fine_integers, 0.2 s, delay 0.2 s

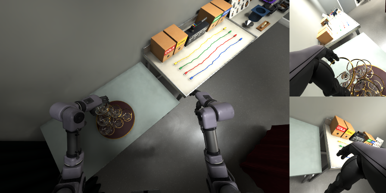R 420 -320 339, 0 0 -100, 100 0 0, 96, tips 15 -8 124, 26 102 125, 5 103 125, -11 40 66, -27 38 60. L 413 245 352, 0 0 -100, -72 69 0, 83, tips 15 1 124, 25 -97 125, 5 -97 125, -12 -43 56, -28 -40 50. Base. Head -3 69. Camera 216 -3 1011, 36 -2 -93, -5 -100 0
42039,-31982,33863,-22213,-22203,-63,9576,1487,-845,12413,2556,10183,12496,500,10278,12549,-1133,4034,6614,-2703,3758,5992,41312,24549,35213,-12304,28856,16,8306,1526,124,12415,2506,-9656,12522,500,-9708,12482,-1182,-4328,5558,-2778,-4025,5030,0,0,0,-536,11985

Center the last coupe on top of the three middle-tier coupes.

42045,-31987,33881,-22214,-22204,-64,9600,1490,-859,12448,2589,10215,12554,500,10260,12551,-1124,4043,6615,-2708,3680,5941,41285,24549,36261,-12309,28853,15,9084,1526,672,12417,2569,-10252,12531,500,-10235,12530,-1177,-4282,5710,-2767,-3979,5177,-2,4,0,-547,11986
